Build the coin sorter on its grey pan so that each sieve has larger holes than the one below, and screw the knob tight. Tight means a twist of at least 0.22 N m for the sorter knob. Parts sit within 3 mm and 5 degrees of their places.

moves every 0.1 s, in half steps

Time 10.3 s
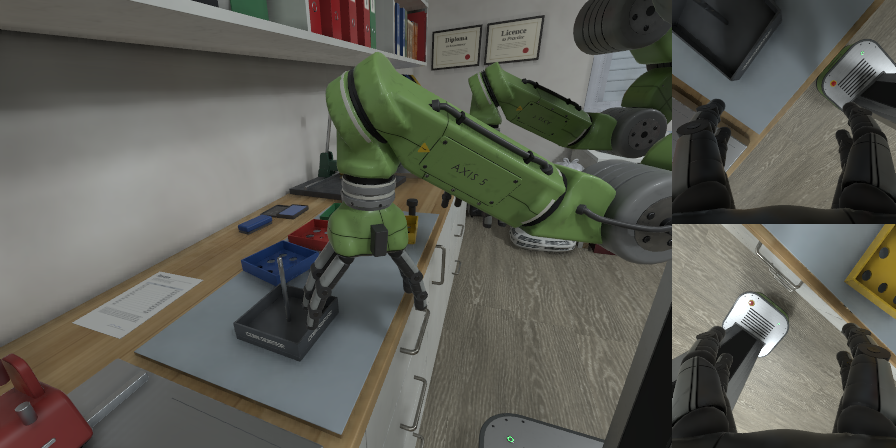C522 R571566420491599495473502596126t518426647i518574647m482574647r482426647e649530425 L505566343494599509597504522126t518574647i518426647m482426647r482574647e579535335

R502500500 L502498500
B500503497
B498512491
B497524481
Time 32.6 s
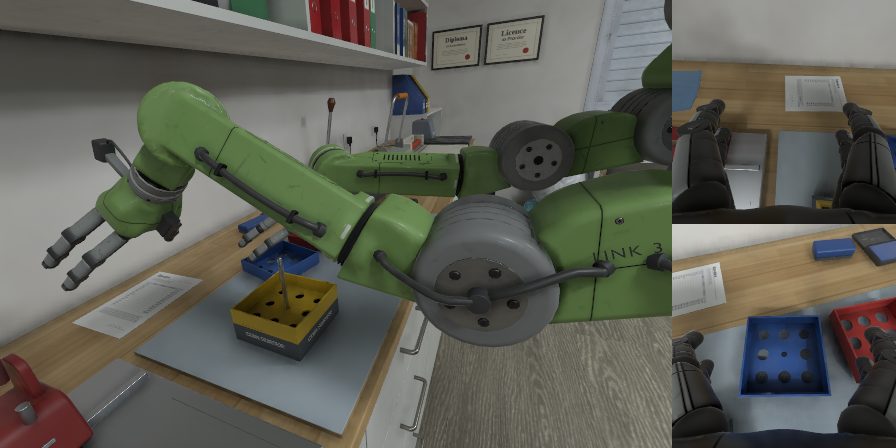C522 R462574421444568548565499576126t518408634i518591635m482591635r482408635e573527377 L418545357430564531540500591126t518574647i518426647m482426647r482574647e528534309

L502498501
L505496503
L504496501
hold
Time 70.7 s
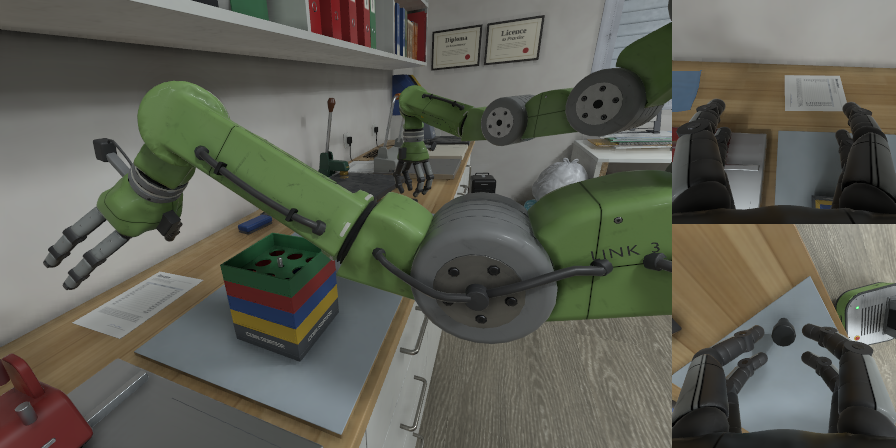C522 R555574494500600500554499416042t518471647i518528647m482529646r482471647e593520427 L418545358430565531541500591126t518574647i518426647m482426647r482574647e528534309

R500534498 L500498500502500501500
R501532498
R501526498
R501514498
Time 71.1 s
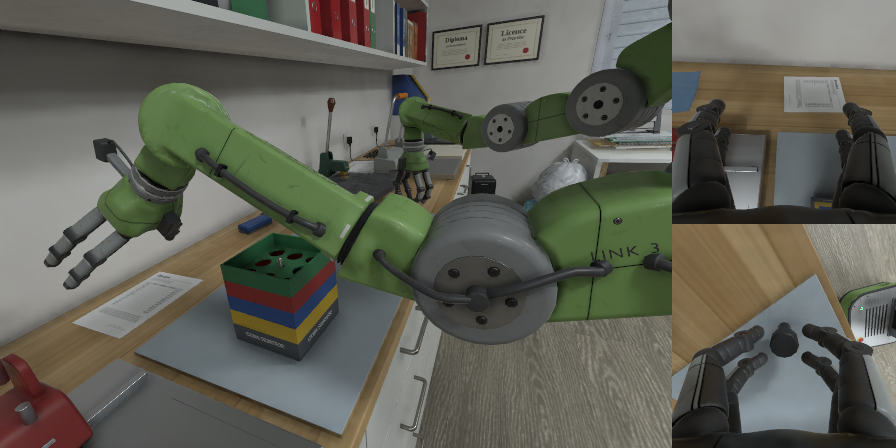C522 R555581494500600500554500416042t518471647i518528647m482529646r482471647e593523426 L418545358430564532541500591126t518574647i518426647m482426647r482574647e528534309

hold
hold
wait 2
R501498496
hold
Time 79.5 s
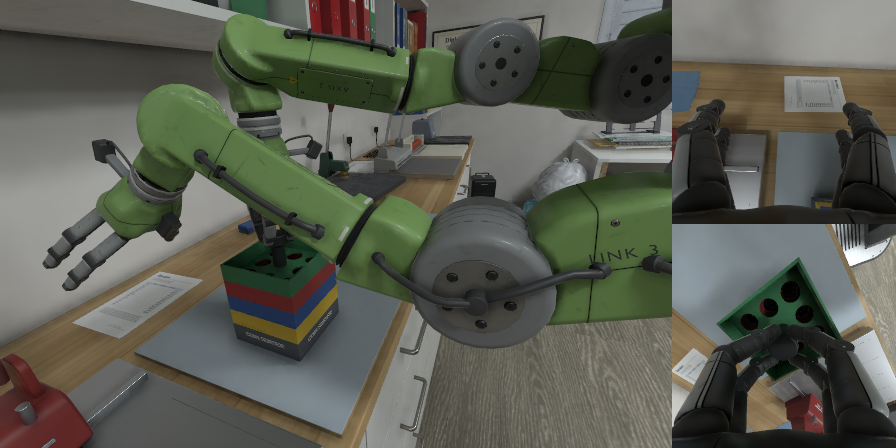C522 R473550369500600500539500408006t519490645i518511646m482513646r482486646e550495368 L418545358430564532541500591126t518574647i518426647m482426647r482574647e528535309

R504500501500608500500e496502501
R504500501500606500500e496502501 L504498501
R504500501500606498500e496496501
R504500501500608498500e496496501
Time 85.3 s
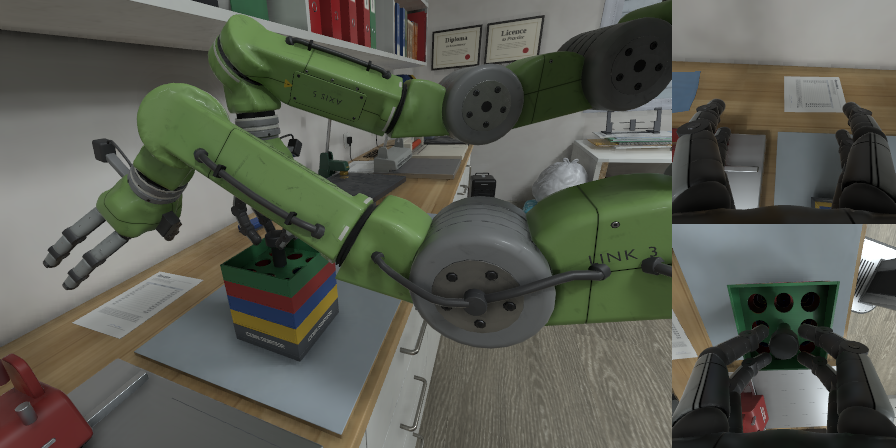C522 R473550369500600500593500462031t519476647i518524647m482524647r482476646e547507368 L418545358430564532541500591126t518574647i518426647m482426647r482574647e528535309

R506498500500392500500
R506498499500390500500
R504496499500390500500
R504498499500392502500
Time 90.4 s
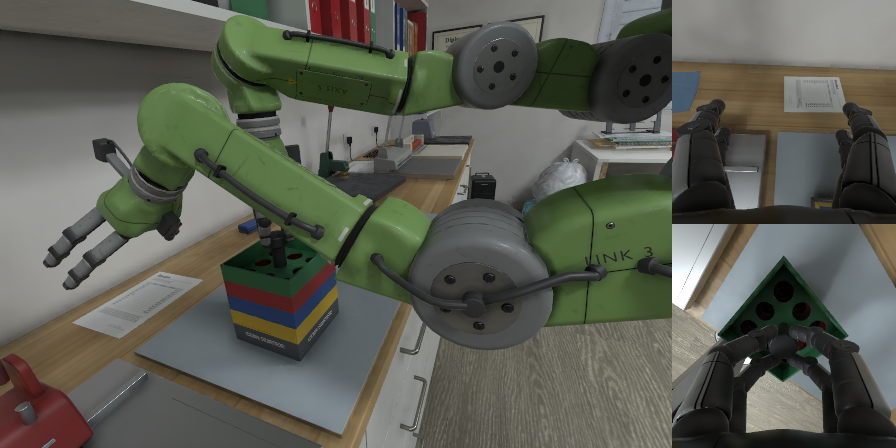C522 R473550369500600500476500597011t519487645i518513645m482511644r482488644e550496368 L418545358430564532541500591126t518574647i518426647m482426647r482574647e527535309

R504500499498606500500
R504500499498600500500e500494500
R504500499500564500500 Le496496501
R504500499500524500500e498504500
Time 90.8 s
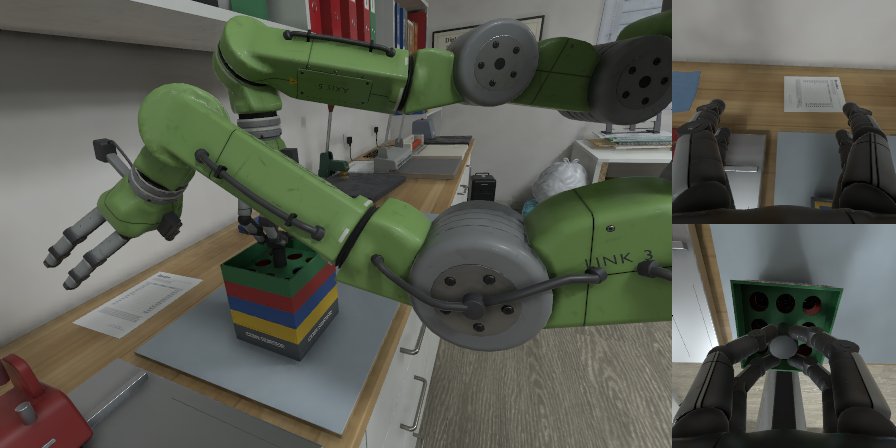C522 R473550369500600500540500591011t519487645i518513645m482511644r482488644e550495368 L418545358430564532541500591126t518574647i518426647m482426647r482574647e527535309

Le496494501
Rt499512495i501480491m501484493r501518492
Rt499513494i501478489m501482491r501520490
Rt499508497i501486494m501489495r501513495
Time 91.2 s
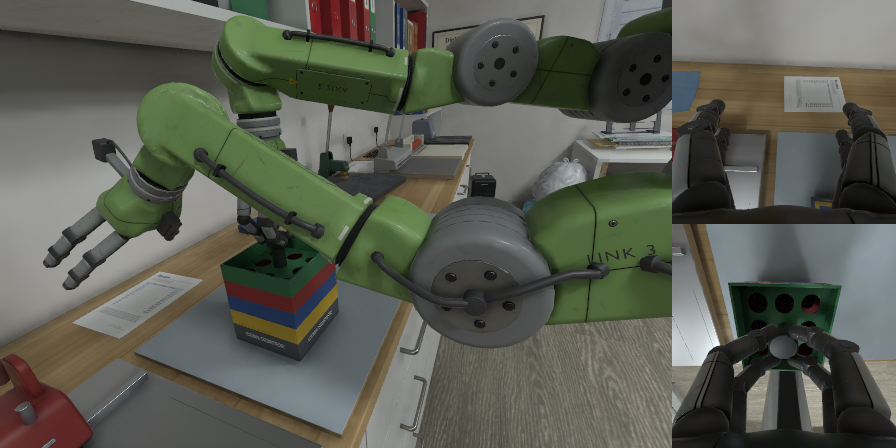C522 R473550369500600500542500591011t519487645i518513645m482511644r482488644e550495368 L418545358430564532541500591126t518574647i518426647m482426647r482574647e527535309

Rt500503499i500495498m500496498r500504498
Rt500499500i500501500m500501500r500499500
Ri500501500m500501500
Rt500498500i500502500m500502500r500498500
R504500499500500500500t500498500i500502500m500502500r500498500
Rt500494500i500505500m500507500r500494500
Rt499492501i500507501m500510502r500491502
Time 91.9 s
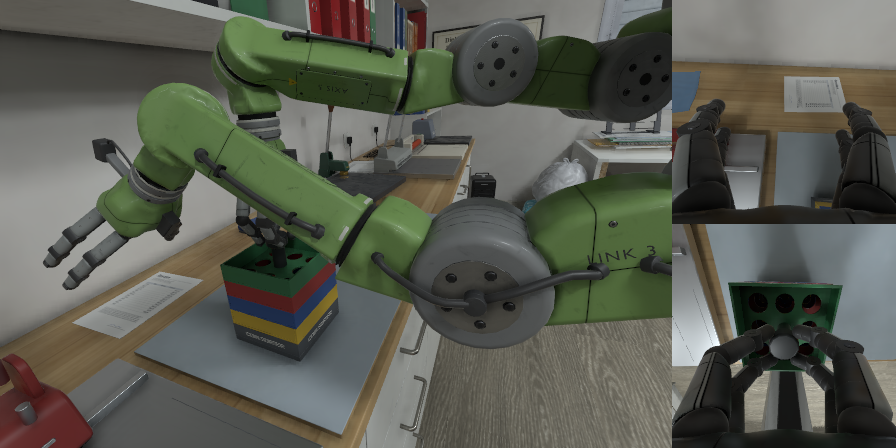C522 R473550369500600500542500591021t519481645i518518645m482517644r482483645e550495368 L418545358430564532541500591126t518574647i518426647m482426647r482574647e527535309

Ri500508501m500510502r500492502
R504496501t499497501i500504501m500505502
R504496501500492500500
R504498501500456500500e496512501 Le498498500
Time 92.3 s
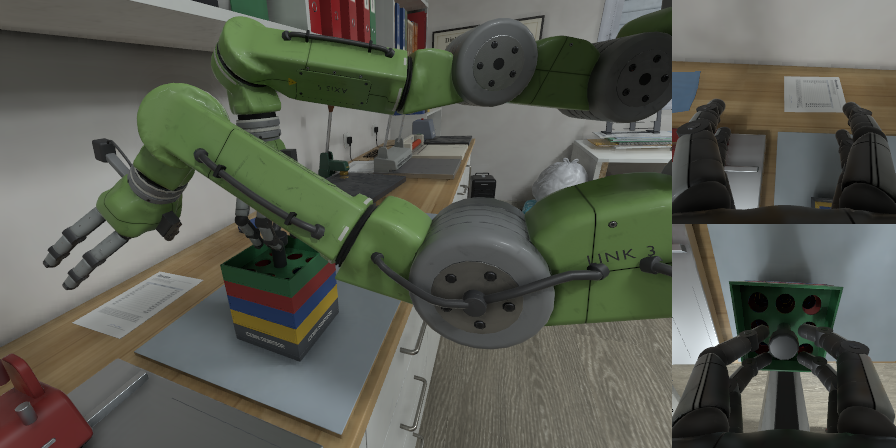C522 R473550369501600500537500593031t518477647i518524646m482524647r482477646e550495368 L418545358430564532541500591126t518574647i518426647m482426647r482574647e527535309

R504498501500418502500
R504498499500398500500
R504496499500394500500
R504498499500394500500
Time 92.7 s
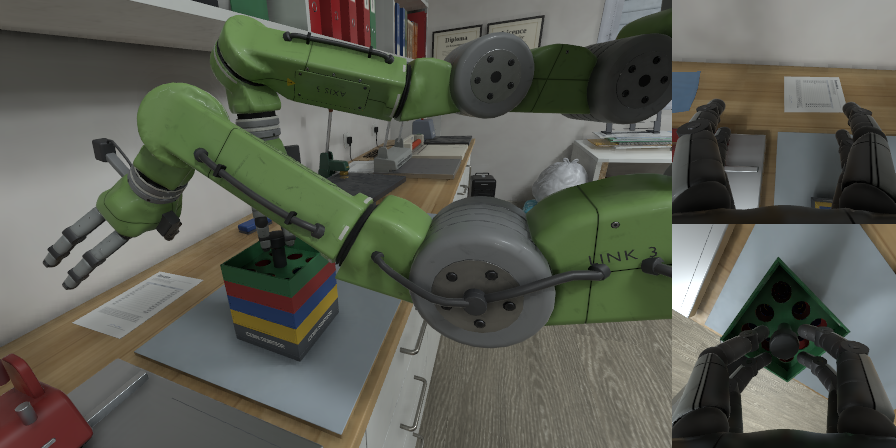C522 R473550369500600500465500594031t518477647i518524646m482523647r482477646e549499368 L418545358430564532541500591126t518574647i518426647m482426647r482574647e528535309

R504500501500394500500
R504498501500392500500
R504498501500392500500
R504498499500394500500
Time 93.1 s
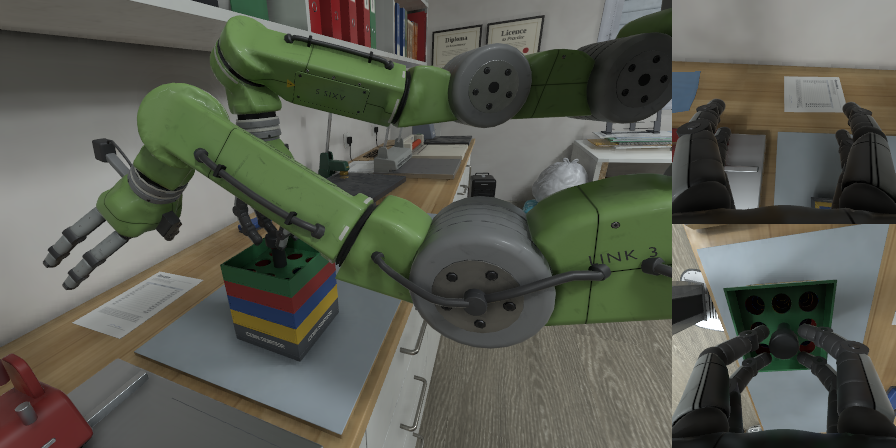C522 R473550369500600500409500542031t518477647i518524646m482523647r482477646e549502368 L418545358430564532541500591126t518574647i518426647m482426647r482574647e528535309

R506498499498394500500
R506498499500394500500
R504500501500394500500
R504498499500394500500
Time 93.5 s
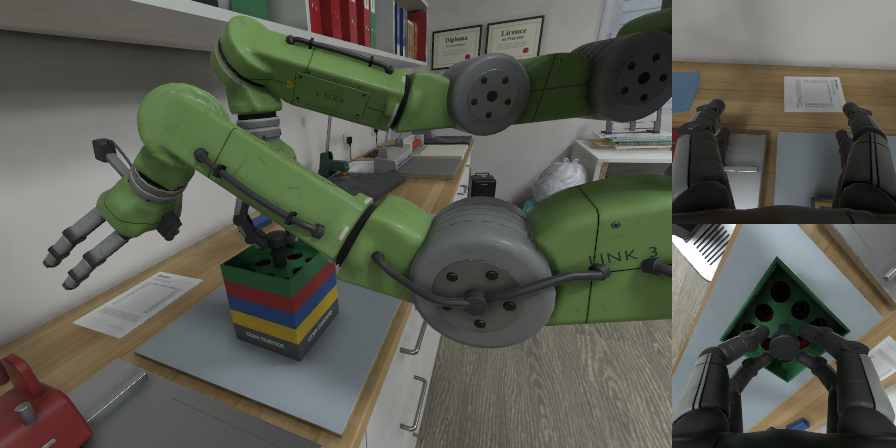C522 R473550369500600500406500466031t518477647i518524646m482523647r482477646e549504368 L418545358430564532541500591126t518574647i518426647m482426647r482574647e528535309

R504498501500394500500
R504496501500392500500
R504498501500392500500
R504498499500394500500
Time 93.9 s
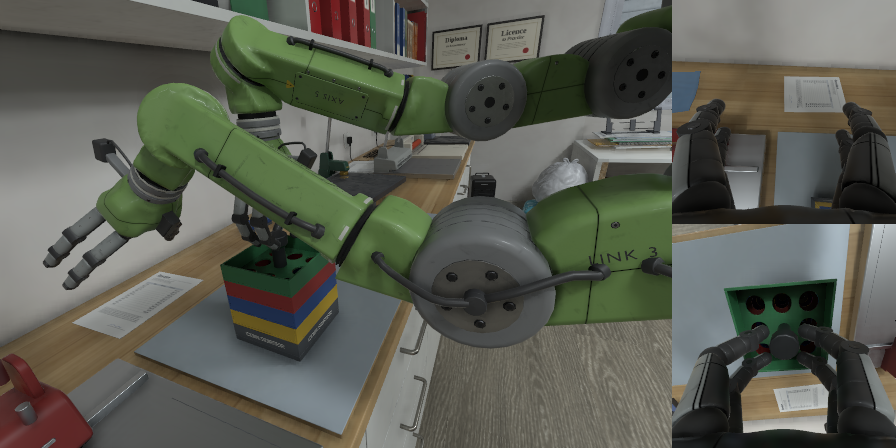C522 R473550369500600500458500409031t518477647i518524646m482523647r482477646e548506368 L418545358430564532541500591126t518574647i518426647m482426647r482574647e528535309

R504498499500394500500
R504498499500394500500
R506498500500394500500
R506498500500394500500
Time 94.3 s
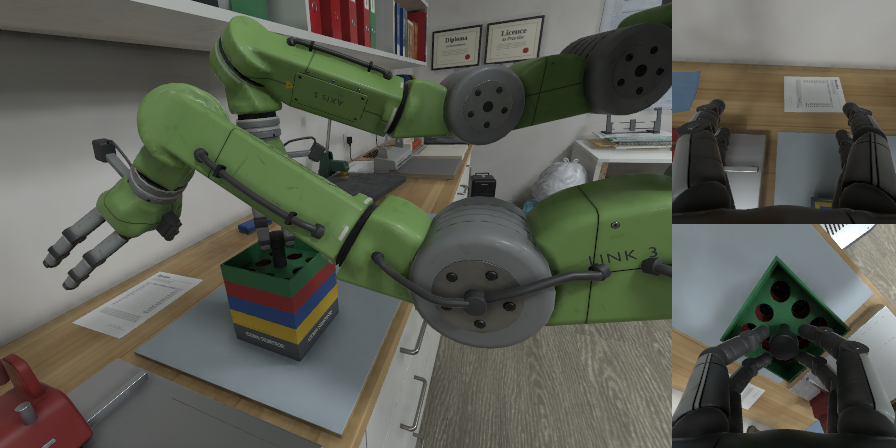C522 R473550369500600500533500406031t518477647i518524646m482523647r482477646e548507368 L418545358430564532541500591126t518574647i518426647m482426647r482574647e528535309

R504498501500394500500
R504498499500394500500
R504496499500392502500
R506498499500392502500
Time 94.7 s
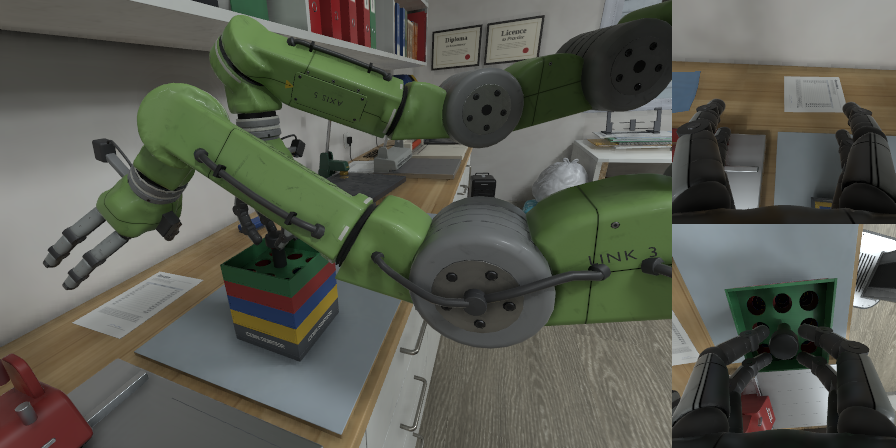C522 R473550369500600500590500457031t518477647i518524646m482523647r482477646e548508368 L418545358430564532541500591126t518574647i518426647m482426647r482574647e528535309

R506498500500394500500
R504498501500394500500
R504498501500394500500
R504498499500394500500
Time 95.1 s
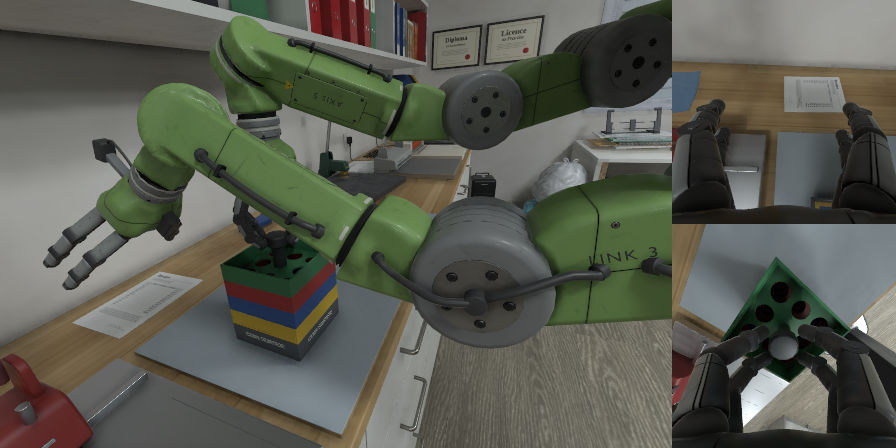C522 R473550369500600500595500532031t518477647i518524646m482523647r482477646e547508368 L418545358430564532541500591126t518574647i518426647m482426647r482574647e528535309

R504498499500400500500
R506496499500436500500
R506496500500476500500
hold
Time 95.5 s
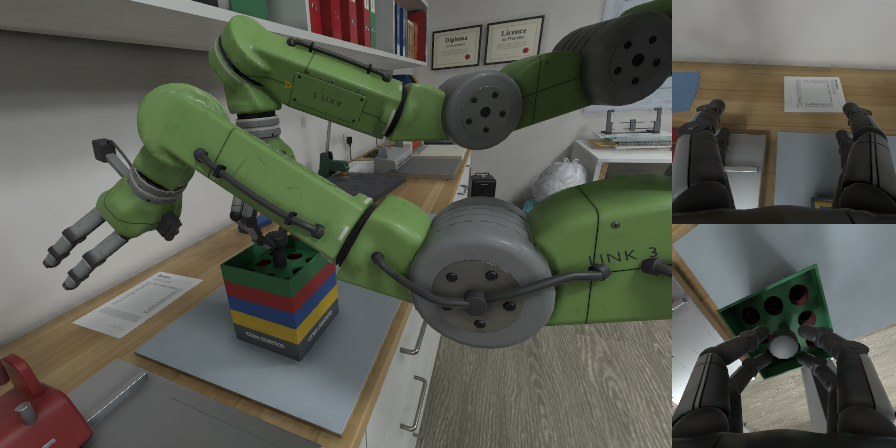C522 R473550369501600500576500566031t518477647i518524646m482523647r482477646e547508368 L418545358430564532541500591126t518574647i518426647m482426647r482574647e528535309

hold
Rt500503500i500498500m500497500r500502500
Rt500508500i500492500m500491500r500508500
Rt500504500i500497500m500497500r500503500
Rt500506498i500491498m500491497r500509498
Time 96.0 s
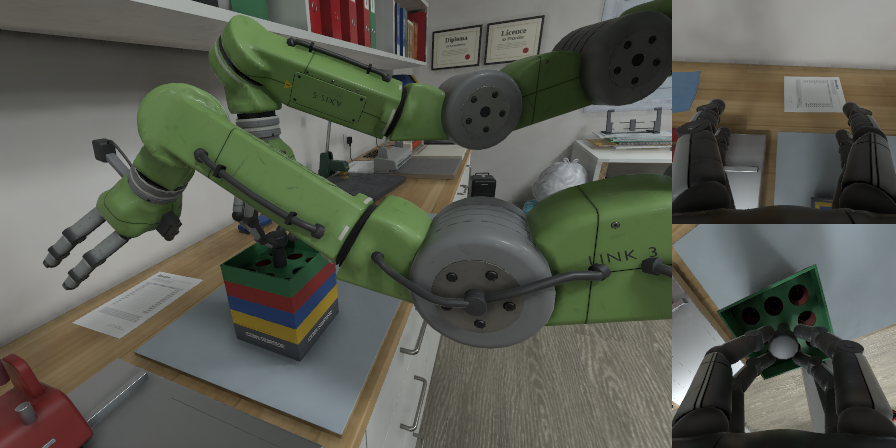C522 R473550369500600500576500565021t518482647i518519646m482518647r482481646e547508368 L418545358430564532541500591126t518574647i518426647m482426647r482574647e528535309

Rt500502500i500499500m500498500r500502500
Rt500504500i500496500m500496500r500504500
Rt500498501m500498501r500498501
Ri500496500m500497500
Rt500505498i500496498m500495498r500505498
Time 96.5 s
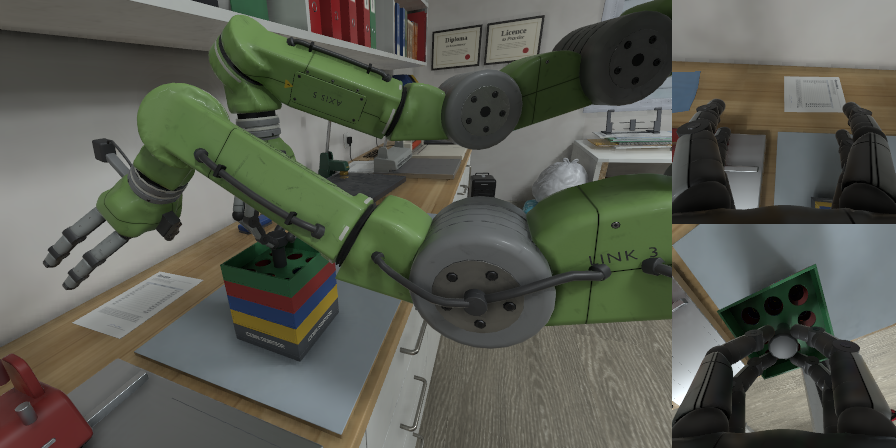C522 R473550369500600500576500565017t518482647i518515646m482514646r482483647e547508368 L418545358430564532541500591126t518574647i518426647m482426647r482574647e528535309

Rt500512495i500487494m500486494r500516494
R504500499500506502500t500515494i500484492m500483492r500520492
R504498499500542502500t500513495i500484493r500517493
R504498501500582500500m500484493r500515494
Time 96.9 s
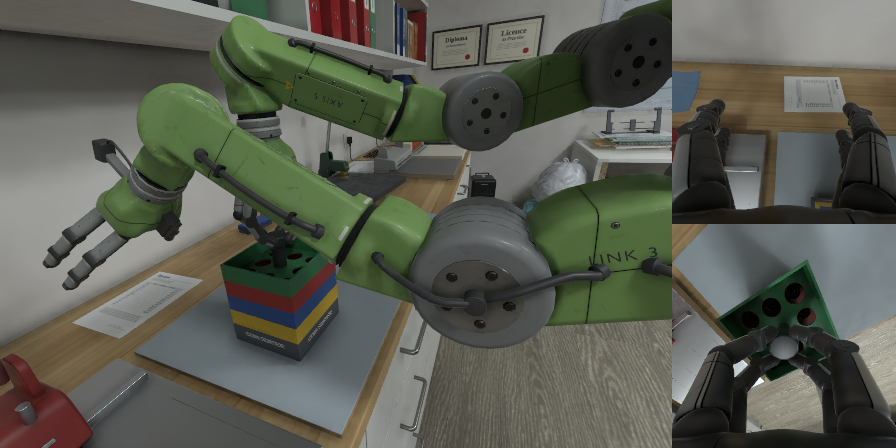C522 R473550369500600500587500548011t519486646i518513645m482512645r482487645e547509368 L418545358430564532541500591126t518574647i518426647m482426647r482574647e528535309

R504498501500604500500t500513495i500482492m500481491r500517492
R504498501500608500500t500514494i500479491m500479490r500519491
R504498501500608502500t500516493i500477489m500476488r500522489
R504498501500606502500i500478490m500477489r500523489
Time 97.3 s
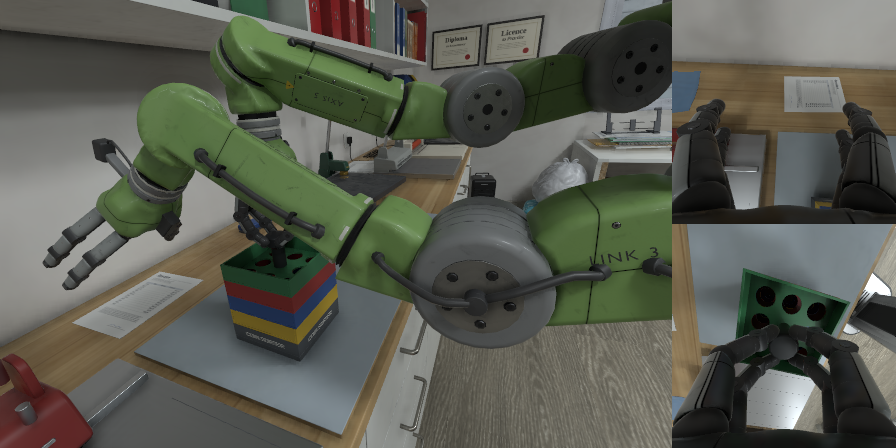C522 R473550369500600500596500473009t519488645i518513645m482512645r482487645e548508368 L418545358430564532541500591126t518574647i518426647m482426647r482574647e528535309

R504498501502606500500
R504498501500608500500
R504498501500608500500
R504498501500606500500
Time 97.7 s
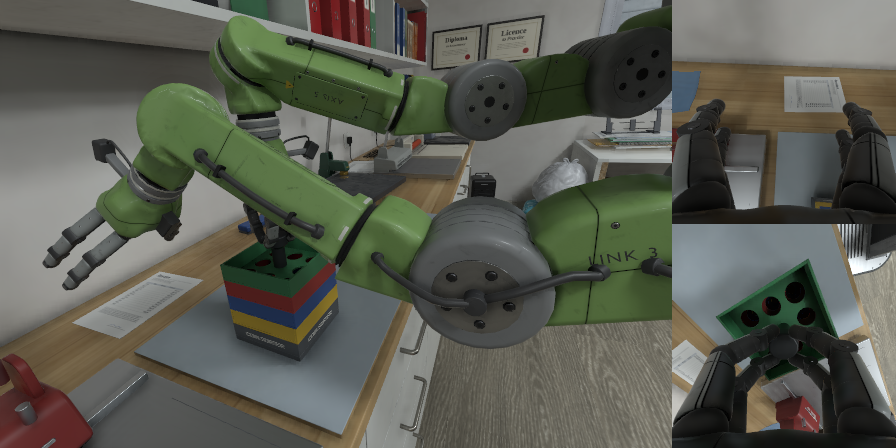C522 R473550369500600500549500413009t520488645i518513645m482512645r482487645e548506368 L418545358430564532541500591126t518574647i518426647m482426647r482574647e528535309

R504498501502606500500
R506498500502608500500
R506498500500608500500i500479490m500478489r500522489
R506500500500606500500
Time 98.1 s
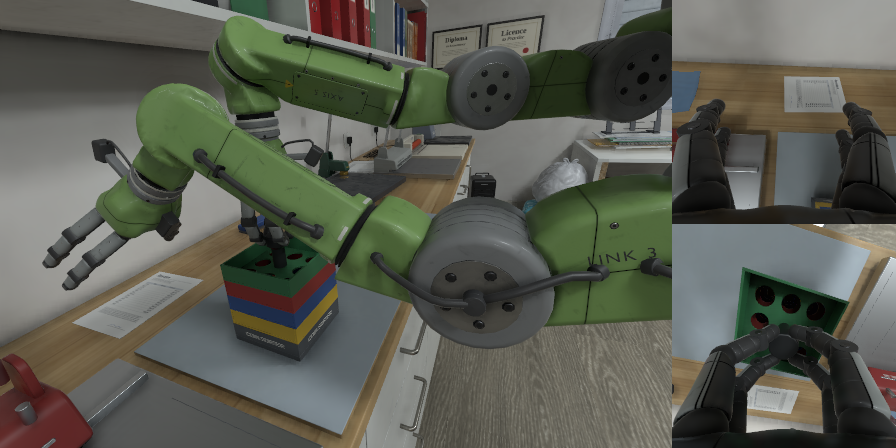C522 R472550369500600500473500404009t520488645i518513645m482512645r482487645e549502368 L418545358430564532541500591126t518574647i518426647m482426647r482574647e528535309

R506500500502606500500
R506500500502606500500
R506500500500608500500
R506500500500608500500
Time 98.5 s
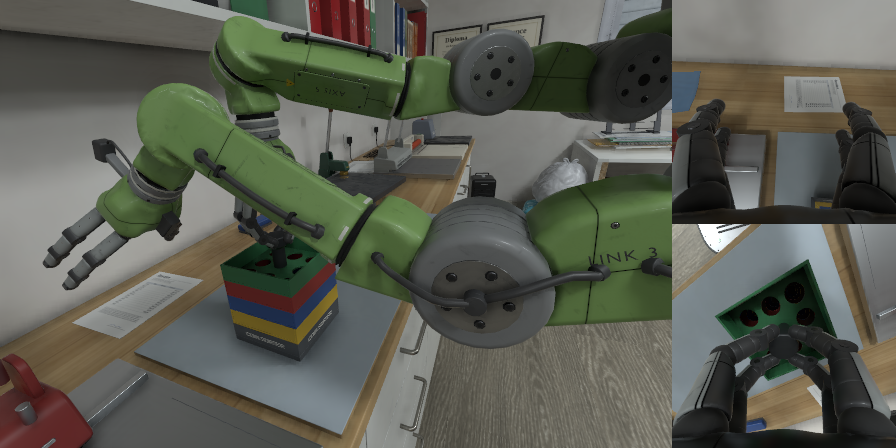C522 R472550369500600500413500450008t520488645i518513645m482512645r482487645e549498368 L418545358430564532541500591126t518574647i518426647m482426647r482574647e528535309

R506500500500606500500
R506500499500606500500
R506500499500606500500
R506500499500608500500t499513494m500479490r500521490
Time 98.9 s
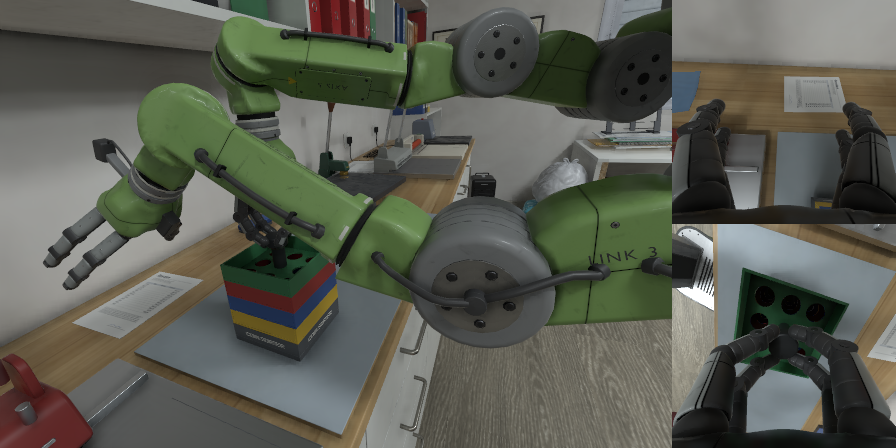C522 R473550369500600500403500525008t520488645i518513645m482512645r482487645e550493368 L418545358430564532541500591126t518574647i518426647m482426647r482574647e528535309

R506500499500608500500
R506500499500606500500
R506500499500606500500
R506500499500606500500
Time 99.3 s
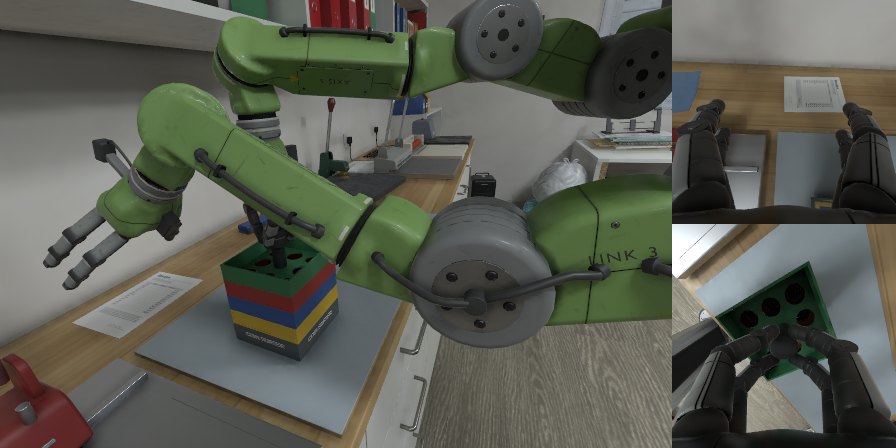C522 R473550369500600500449500586008t520488645i518513645m482512645r482487645e550488368 L418545358430564532541500591126t518574647i518426647m482426647r482574647e528535309

R504500499498606500500
R504500499498606500500
R504500499500608500500
R504500499500600500500
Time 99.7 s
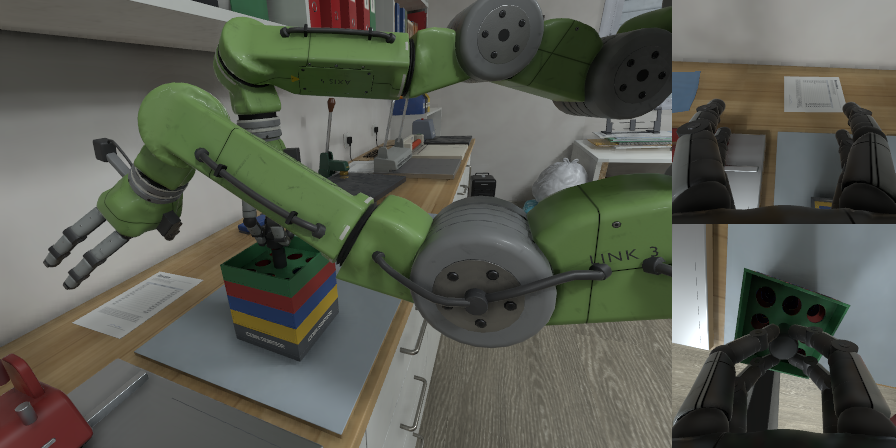C522 R473550369500600500524500597008t520488645i518513645m482512645r482487645e550488368 L418545358430564532541500591126t518574647i518426647m482426647r482574647e528535309

R504500499500564500500
hold
R504500499500504500500
hold
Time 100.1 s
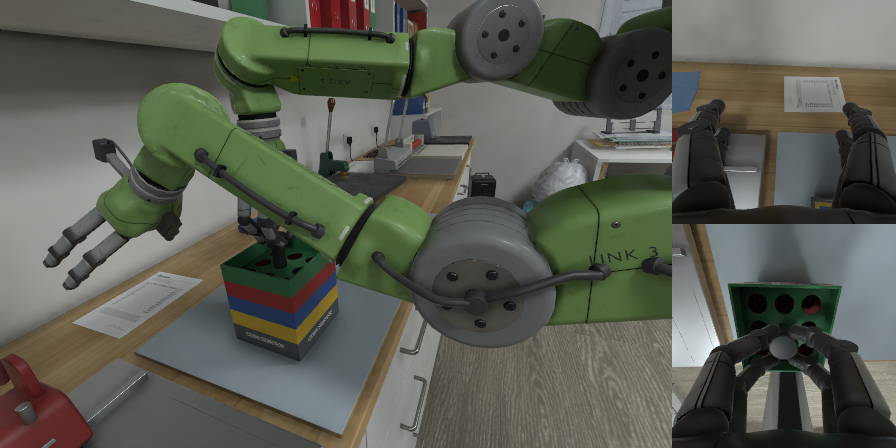C522 R473550369500600500542500591009t520488645i518513645m482512645r482487645e550488368 L418545358430564532541500591126t518574647i518426647m482426647r482574647e528535309

hold
Ri500480491m500480490
Rt499507496i500487494m500487493r500514493
Rt499497500i500500499m500500499r500500499
Rt499489501i500509501m500510501r500491501
Rt499488502i500511502m500512502r500489502
Rt499489502i500512502m500512502r500489502
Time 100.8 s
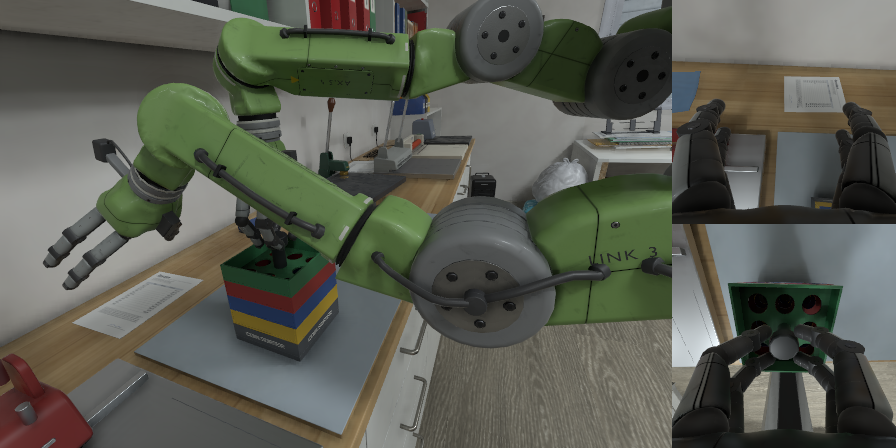C522 R473551369500600500542500591027t519478647i518521646m482521646r482479647e550488368 L418545358430564532541500591126t518574647i518426647m482426647r482574647e528535309

Rt500496501i500506501m500506501r500495501
Rt500500499i500501500m500501500r500499500
R504498501500492500500t500501500e498512500 Le498498500
R504498499500454500500t500501500
